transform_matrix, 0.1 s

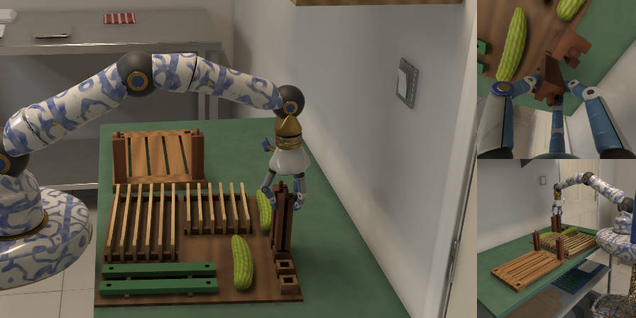R 692 -23 166, 9 0 -100, 99 -9 9, 26, tips 0 -35 148, 10 9 148, -10 9 147. Base. Camera 333 -1402 956, 15 89 -43, 99 -15 2
matrix: 0.089 0.992 0.086 0.692 0.996 -0.090 -0.001 -0.023 0.007 0.086 -0.996 0.166; gripper: 0.026; thumb: 0.000 -0.035 0.148; index: 0.010 0.009 0.148; middle: -0.010 0.009 0.147
base: 0.000 0.000 0.000

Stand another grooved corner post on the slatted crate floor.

matrix: 0.090 0.992 0.088 0.690 0.996 -0.090 -0.002 -0.023 0.006 0.088 -0.996 0.190; gripper: 0.011; thumb: 0.000 -0.011 0.140; index: 0.004 -0.007 0.141; middle: -0.004 -0.007 0.140
